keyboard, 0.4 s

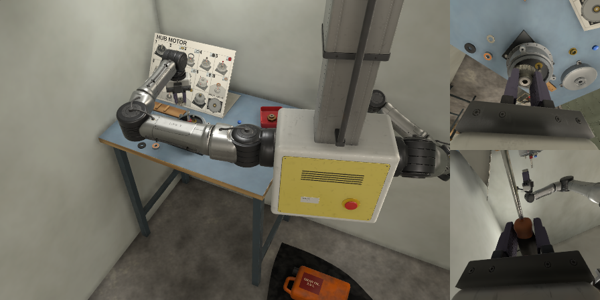R 353 914 1207, -99 0 13, -13 0 -99, 31. L -219 931 1272, 0 100 0, 99 0 11, 23. Base. Camera 1922, -3 69 72, 100 4 0

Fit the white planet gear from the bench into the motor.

R> x6 L> d38 f3 s17 e14 x23
